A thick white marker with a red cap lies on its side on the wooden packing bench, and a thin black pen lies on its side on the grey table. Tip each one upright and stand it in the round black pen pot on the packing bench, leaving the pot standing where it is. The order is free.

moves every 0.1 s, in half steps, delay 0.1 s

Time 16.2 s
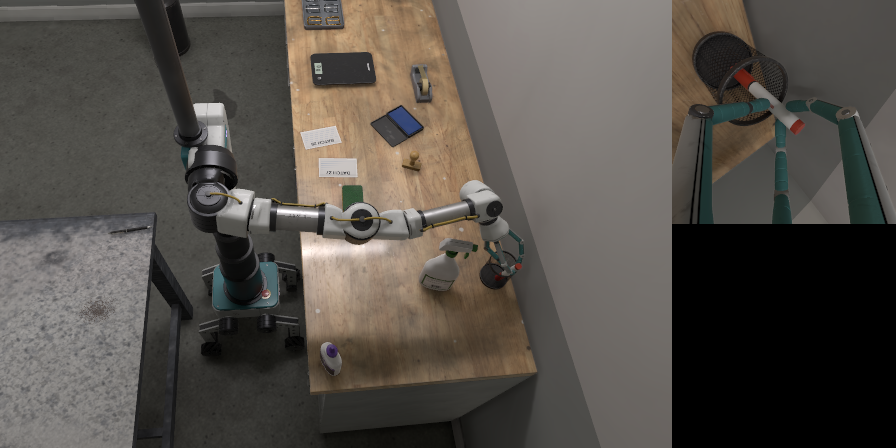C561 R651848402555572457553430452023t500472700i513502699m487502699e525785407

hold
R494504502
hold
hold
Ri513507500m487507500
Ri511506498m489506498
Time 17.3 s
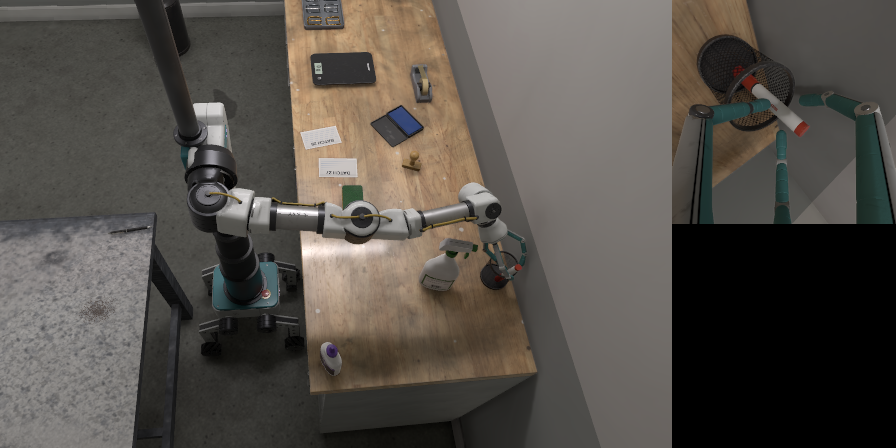C561 R651849402555572457553430452047t500473700i528512699m472512699e525785407

Ri497501501m503501501
hold
hold
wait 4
R491496501
hold
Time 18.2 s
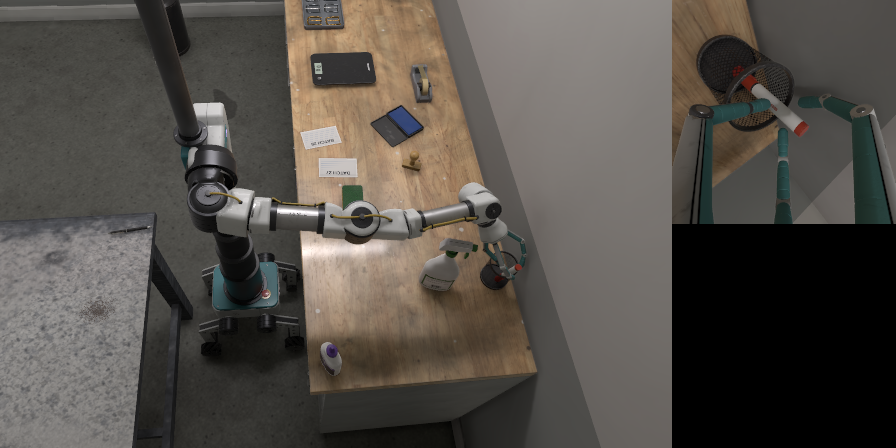C561 R651849402555572457553430452044t500473700i526513700m474513700e525785407

hold
Ri500501500m500501500
R494496502
hold
R494492502i500501500
R494476502
R492452503
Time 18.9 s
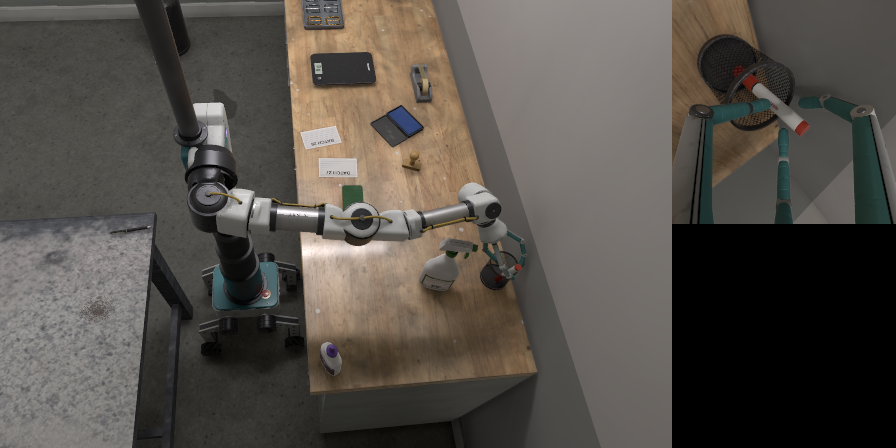C561 R650849402555572457553430452044t500473700i525514700m475514700e525785406

R488420508
R480396513
R466384525
R452386536
R436396549
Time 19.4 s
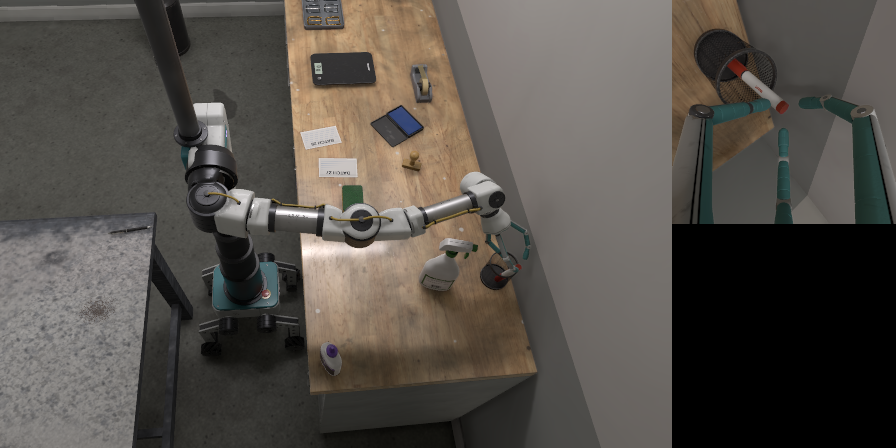C561 R648835404555571457553430452044t500473700i525514700m475514700e524779401

R426408555
R421420561
R421430559
R433442551
R445456540499500503500
